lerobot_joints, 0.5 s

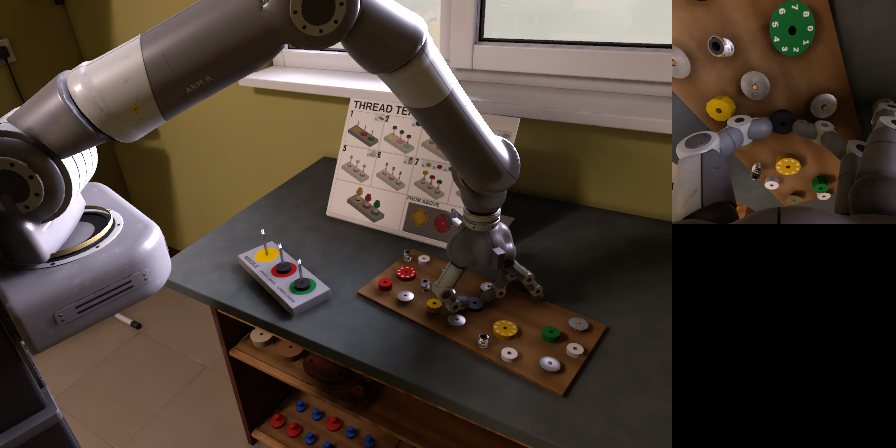R joints 37 61 15 85 -33 44 2, 610 -278 777, 0 0 -100, 91 -42 0, 24, tips 0 -27 158, 30 115 165, 0 21 160, -30 113 166. Torso joints 800. Camera -31 -678 1406, 54 66 -51, 74 -67 -9
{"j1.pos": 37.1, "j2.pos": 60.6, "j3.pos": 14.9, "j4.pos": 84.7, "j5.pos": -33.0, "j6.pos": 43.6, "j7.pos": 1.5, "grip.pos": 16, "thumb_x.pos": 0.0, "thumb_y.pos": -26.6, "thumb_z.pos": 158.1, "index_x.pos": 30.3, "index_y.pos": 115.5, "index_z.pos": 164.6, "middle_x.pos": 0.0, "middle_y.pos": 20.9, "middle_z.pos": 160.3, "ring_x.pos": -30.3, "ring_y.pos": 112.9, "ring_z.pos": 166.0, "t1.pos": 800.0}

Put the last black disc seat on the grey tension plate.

{"j1.pos": 36.8, "j2.pos": 56.9, "j3.pos": 15.3, "j4.pos": 88.3, "j5.pos": -32.7, "j6.pos": 43.8, "j7.pos": 1.7, "grip.pos": 6, "thumb_x.pos": 0.0, "thumb_y.pos": -24.1, "thumb_z.pos": 157.3, "index_x.pos": 30.3, "index_y.pos": 111.9, "index_z.pos": 167.0, "middle_x.pos": 0.0, "middle_y.pos": 17.6, "middle_z.pos": 159.4, "ring_x.pos": -30.3, "ring_y.pos": 110.2, "ring_z.pos": 168.0, "t1.pos": 800.0}
